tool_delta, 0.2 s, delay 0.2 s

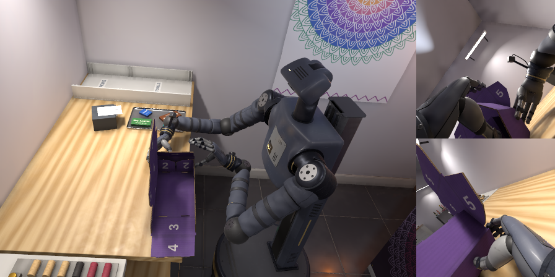R -107 928 981, 41 34 -85, -89 -4 -45, 62, tips 15 8 125, 21 85 126, 4 85 125, -13 86 122, -28 88 109. L 20 872 983, -97 20 -14, 23 95 -23, 96, tips 15 12 122, 21 -104 125, 4 -106 126, -13 -107 122, -28 -104 102. Base. Camera 1834, 6 62 78, 100 -9 0

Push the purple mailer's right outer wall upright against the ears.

R500500500500500500484t501501499i499484499m500500500r500500500l500499500 L500500500t501495501i500498500m500500500r500500500l499500500
